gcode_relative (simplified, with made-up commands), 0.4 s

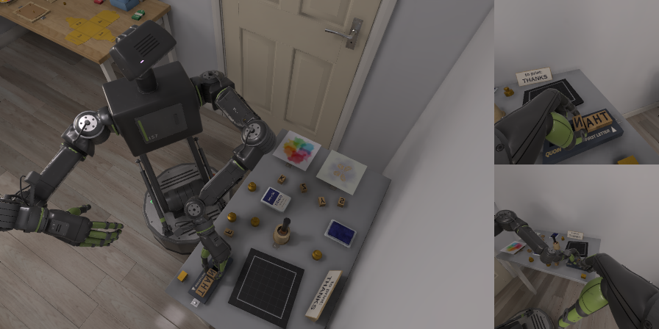R 403 -255 294, -32 51 -80, 85 53 0, 96, tips 15 -12 123, 21 106 124, 4 106 125, -13 107 122, -28 104 102. L 601 -41 45, 40 -38 -84, -84 -52 -16, 15, tips 15 -25 124, 15 -65 125, 6 -45 62, -10 -42 56, -22 -41 51. Base. Camera 895 -55 1113, -49 23 -84, 44 90 0

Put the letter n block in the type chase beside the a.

T2 G91 G1 X-3.1 Y-2.5 Z-4.4 A-0.7 B1.3 C0.0 S0.4
